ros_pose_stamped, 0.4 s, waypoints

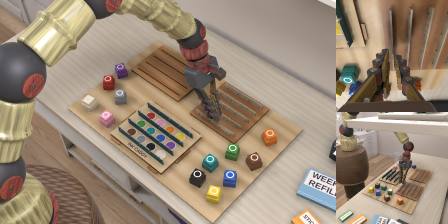R 531 -384 898, -18 -27 -95, 84 -54 -1, 10. Base. Camera -449 -526 2109, 61 18 -77, 20 -98 -7
pose: {position: {x: 0.5305, y: -0.3836, z: 0.8978}, orientation: {x: 0.866, y: 0.473, z: -0.145, w: 0.076}}
gripper: {position: 0.0100}
base: {forward: 0.0000, left: 0.0000, turn_left: 0.000}

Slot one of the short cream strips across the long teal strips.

pose: {position: {x: 0.5304, y: -0.3871, z: 0.8894}, orientation: {x: 0.864, y: 0.472, z: -0.153, w: 0.084}}
